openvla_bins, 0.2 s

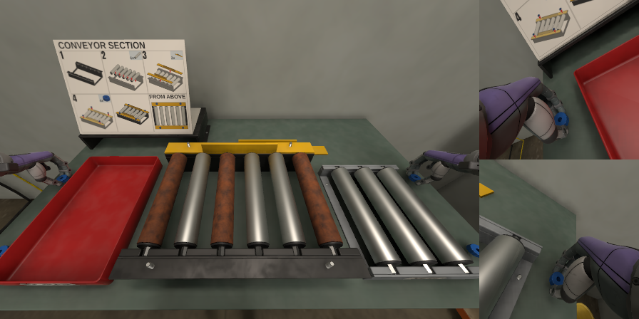R 576 58 522, -1 69 73, 17 -72 68, 19, tips 15 28 124, 23 63 125, 5 63 126, -10 43 56. L -579 60 519, 0 68 73, 17 72 -67, 19, tips 15 -29 124, 24 -63 125, 6 -63 125, -10 -42 56. Base. Head 0 47. Camera 447, 0 -68 -73

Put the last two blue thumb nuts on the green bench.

128 133 134 128 128 128 13 128 128 128 128 128 128 128 128 128 128 128 128 129 133 134 128 128 128 12 128 128 128 128 128 128 128 128 128 128 128 128 128 128 128 128 128
